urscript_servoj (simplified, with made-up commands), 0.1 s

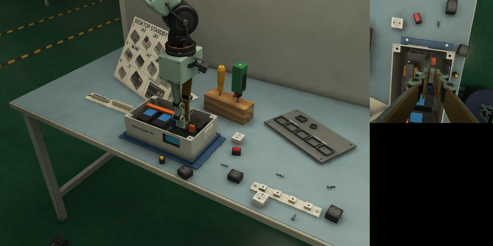R joints 39 51 87 0 41 51, 717 -553 125, 0 0 -100, -100 0 0, 15. Torso joints 187. Base. Camera -66 -1096 759, 68 47 -56, 55 -83 -2
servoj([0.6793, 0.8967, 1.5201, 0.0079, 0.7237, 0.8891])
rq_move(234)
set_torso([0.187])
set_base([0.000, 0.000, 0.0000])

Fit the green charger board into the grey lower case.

servoj([0.6793, 0.9024, 1.5217, 0.0074, 0.7158, 0.8889])
rq_move(242)
